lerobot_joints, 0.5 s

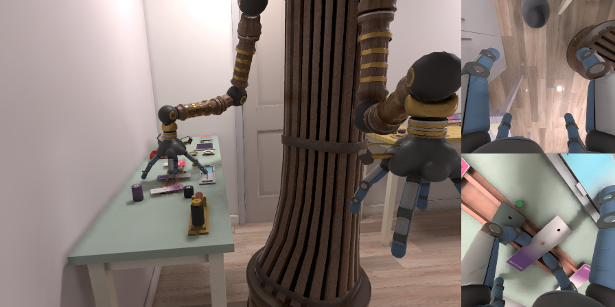R joints -55 -29 60 104 24 -89 -49, 407 -454 12, -1 0 -100, 69 73 0, 39, tips 0 -31 162, 140 0 162, 0 28 162, -137 0 164. L joints 24 4 6 110 0 -114 61, 492 465 147, 0 0 -100, 0 -100 0, 195, tips 0 110 179, 110 0 179, 0 -110 179, -110 0 179. Torso joints 568. Base. Camera 1095 537 445, -70 -65 -27, -67 74 -4
{"right_j1.pos": -54.5, "right_j2.pos": -28.5, "right_j3.pos": 59.6, "right_j4.pos": 104.0, "right_j5.pos": 24.5, "right_j6.pos": -89.0, "right_j7.pos": -49.0, "right_grip.pos": 20, "right_thumb_x.pos": 0.0, "right_thumb_y.pos": -30.8, "right_thumb_z.pos": 162.4, "right_index_x.pos": 140.5, "right_index_y.pos": 0.1, "right_index_z.pos": 161.9, "right_middle_x.pos": -0.2, "right_middle_y.pos": 27.5, "right_middle_z.pos": 162.3, "right_ring_x.pos": -137.1, "right_ring_y.pos": -0.1, "right_ring_z.pos": 164.1, "left_j1.pos": 23.5, "left_j2.pos": 4.1, "left_j3.pos": 5.5, "left_j4.pos": 109.6, "left_j5.pos": -0.4, "left_j6.pos": -113.7, "left_j7.pos": 60.8, "left_grip.pos": 100, "left_thumb_x.pos": 0.0, "left_thumb_y.pos": 109.7, "left_thumb_z.pos": 178.8, "left_index_x.pos": 109.8, "left_index_y.pos": 0.0, "left_index_z.pos": 178.8, "left_middle_x.pos": 0.0, "left_middle_y.pos": -109.8, "left_middle_z.pos": 178.8, "left_ring_x.pos": -109.8, "left_ring_y.pos": 0.0, "left_ring_z.pos": 178.8, "t1.pos": 568.0, "forward.pos": 0.0, "left.pos": 0.0, "turn_left.pos": 0.0}

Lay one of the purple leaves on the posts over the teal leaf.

{"right_j1.pos": -54.2, "right_j2.pos": -28.9, "right_j3.pos": 59.6, "right_j4.pos": 105.4, "right_j5.pos": 24.6, "right_j6.pos": -89.9, "right_j7.pos": -48.7, "right_grip.pos": 12, "right_thumb_x.pos": 0.0, "right_thumb_y.pos": -29.8, "right_thumb_z.pos": 161.5, "right_index_x.pos": 131.5, "right_index_y.pos": 0.1, "right_index_z.pos": 168.9, "right_middle_x.pos": -0.2, "right_middle_y.pos": 24.1, "right_middle_z.pos": 161.1, "right_ring_x.pos": -130.7, "right_ring_y.pos": -0.1, "right_ring_z.pos": 168.5, "left_j1.pos": 23.5, "left_j2.pos": 4.1, "left_j3.pos": 5.5, "left_j4.pos": 109.6, "left_j5.pos": -0.4, "left_j6.pos": -113.7, "left_j7.pos": 60.8, "left_grip.pos": 100, "left_thumb_x.pos": 0.0, "left_thumb_y.pos": 109.7, "left_thumb_z.pos": 178.8, "left_index_x.pos": 109.8, "left_index_y.pos": 0.0, "left_index_z.pos": 178.8, "left_middle_x.pos": 0.0, "left_middle_y.pos": -109.8, "left_middle_z.pos": 178.8, "left_ring_x.pos": -109.8, "left_ring_y.pos": 0.0, "left_ring_z.pos": 178.8, "t1.pos": 567.9, "forward.pos": 0.0, "left.pos": 0.0, "turn_left.pos": 0.0}
